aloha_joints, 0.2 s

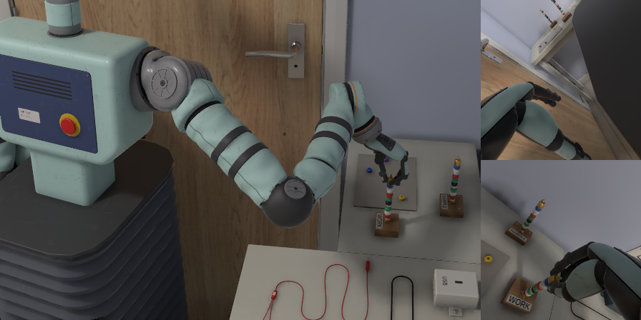R joints -26 56 35 121 74 -125 128, 241 -603 133, 1 1 -100, 2 -100 -1, 5, tips 13 31 104, 21 51 106, 5 47 104. L joints -8 -2 -24 144 66 -130 10, 249 60 81, 0 0 -100, -42 91 0, 81, tips 13 10 103, 18 -89 104, 3 -90 105. Torso joints 254. Base. Camera -1061 -901 1102, 74 36 -57, 42 -91 -4
[-0.141, -0.033, -0.424, 2.510, 1.160, -2.275, 0.183, 1.00, 0.013, 0.010, 0.103, 0.018, -0.089, 0.104, 0.003, -0.090, 0.105, -0.459, 0.975, 0.608, 2.120, 1.291, -2.186, 2.235, 0.06, 0.013, 0.031, 0.104, 0.021, 0.051, 0.106, 0.005, 0.047, 0.104, 0.254, 0.000, 0.000, 0.000]

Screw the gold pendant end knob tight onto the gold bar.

[-0.142, -0.032, -0.424, 2.512, 1.161, -2.274, 0.183, 1.00, 0.013, 0.010, 0.103, 0.018, -0.089, 0.104, 0.003, -0.090, 0.105, -0.411, 1.036, 0.546, 2.086, 1.426, -2.386, 2.550, 0.00, 0.014, 0.040, 0.101, 0.019, 0.045, 0.103, 0.005, 0.043, 0.103, 0.254, 0.000, 0.000, 0.000]
